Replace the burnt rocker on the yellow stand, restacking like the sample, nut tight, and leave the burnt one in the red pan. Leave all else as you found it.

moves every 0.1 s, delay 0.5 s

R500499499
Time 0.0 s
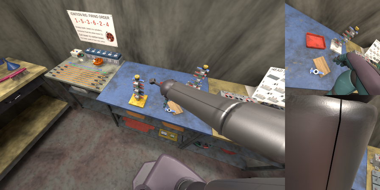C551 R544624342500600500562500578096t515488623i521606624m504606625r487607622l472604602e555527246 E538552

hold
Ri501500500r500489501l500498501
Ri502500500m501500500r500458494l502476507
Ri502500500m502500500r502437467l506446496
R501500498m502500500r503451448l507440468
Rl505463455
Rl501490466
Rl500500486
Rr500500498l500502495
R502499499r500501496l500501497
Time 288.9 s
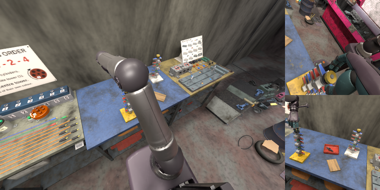C548 R475619370501600499587499451041t514519624i524575625m507575625r490541562l479540555e495543310 E481548

R502500500501483500500t501515497i499493499m499494498r500500499l500500499
Rt500503500i500496500m500496500r499500500l500501500
Rt500497501
R502499499500499500500i500502501m500498501r500500501l500500501
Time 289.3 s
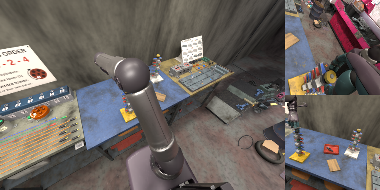C548 R475619370500600499596499472041t515519624i524575625m507575625r490541565l479539558e496540306 E481548

Rm500496500
Rt500503500i500499500m500499500
Rt501519496i499490498m500493498r500500498l501500499
Rt503532489i498483495m499487494r500500497l501500497
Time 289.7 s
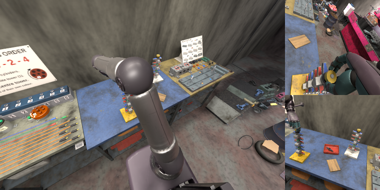C548 R475619370500600500600500490029t515525624i523569625m506569624r490540565l479539559e498539303 E481548

Rt503531488i498485495m499485493r500500497
Rt503531488i498484495m499483493r500500497l501500497
Rt503532488i498483495r500500497
Rt503534486m499482493r500500497l500500498
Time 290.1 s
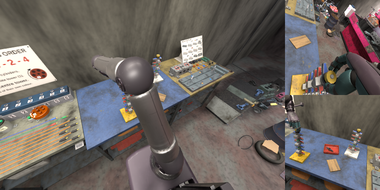C548 R475619370500600500600500491027t515525624i523567625m507567625r490540566l479539559e498539303 E481548

Rt503530488i499485495m499484494r500500497l500500498
R502499499500502500500t502527490i499487496m500486495l500501498
R502499499500504500500t502524492i499489497m500487495r500501497l500501498
R502499499500506500500t501521493i498490497m500488495l500501498
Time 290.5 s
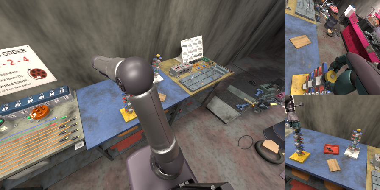C548 R475619370500600500600500491025t515527624i523566625m506567625r490540562l479539555e498539303 E481548

R502499499500507500500t501520494i498491497m500489496
R502500499500507500500t502518495i498492498m500490497r500501499l500501499
R501499499500507500500
R501499499500507501500r499501499l500501499
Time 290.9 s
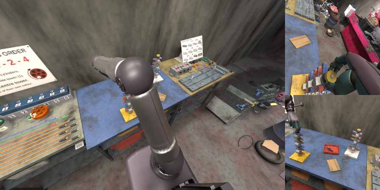C548 R475619370501600500599499489025t515527624i524566625m506567625r490540558l479540553e498539303 E481548

R501499498500507501500t503519495m499490496r499501499
R501500498500507500500t504521494i499491497m499488495
R501500498500507500500
R501499498500507500500t506522493r500501500
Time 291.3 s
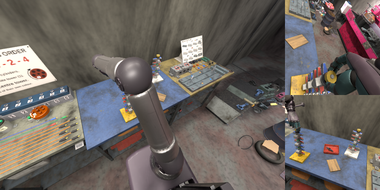C548 R475619370501600500598499482026t514526624i523566625m507567625r490542557l478541551e497540304 E481548

R501499498500507501500t507523493
R501499498500507500500i498491498m499487495
R501499498500507500500t508524493
hold
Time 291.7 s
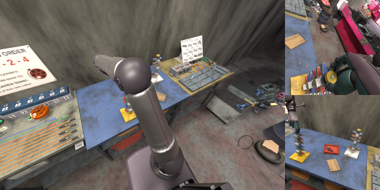C548 R475619370501600500597499475025t512526624i524565625m507567625r490542556l478542551e496541305 E481548

Rt509523493
Rt510522493i498492497m499488495
Rt511521494i498493497
Rt511520495i498493498m499489496
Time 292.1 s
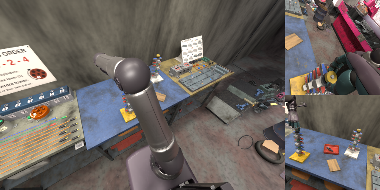C548 R475619370501600500595499468025t511526624i524564625m507567625r490543556l478542551e496541306 E481548

Rt511520494m499488496
R501499498500502501500t511522493m499487495
R501499498500504501500
R501499498500506500500
R501499498500507500500t512522493i498491497
R500499498499507500500
R501499498500507500500t514522493
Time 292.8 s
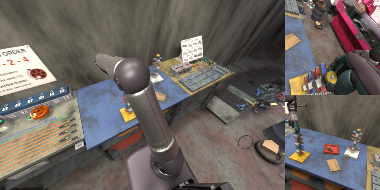C548 R475619370501600500594500466025t512526624i524565625m507568625r490543556l478542551e495541307 E481548

R501499498500507500500
R501499498500507501500
R501499498500507501500
hold
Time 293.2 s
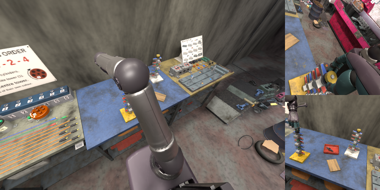C548 R475619370501600500592499461025t511526624i525564625m507568625r490543556l478542551e495542307 E481548

R501499499500503500500
hold
Rt514522493i497489497m499489496
hold
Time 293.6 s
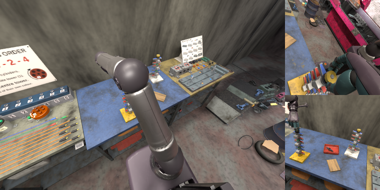C548 R475619370500600500590500456025t511526624i525565625m507567625r490543556l478542551e495543308 E481548

R502499500500500500500t511517496i497491498m499492497
R502499500500493500500t504506499i499497499m500497499
R502499500500487500500t500499500i501501500m501501500
R501499500500487500500t500497500i501503500m501503500
Rt501496500i500505500m500505500
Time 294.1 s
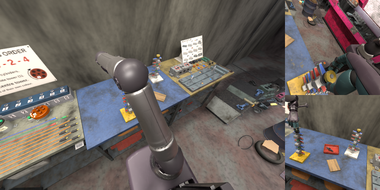C548 R475619370500600500589499454025t512527624i524566625m506566625r490543556l478542551e495543309 E481548

Rt502490500i499511500m500512500r500498503l500498504
Rt502492500i499509500m500512500r500497504l500499503
R502496498t502495500i499505500m500506500r500498506l501498505
R502490498l501499503
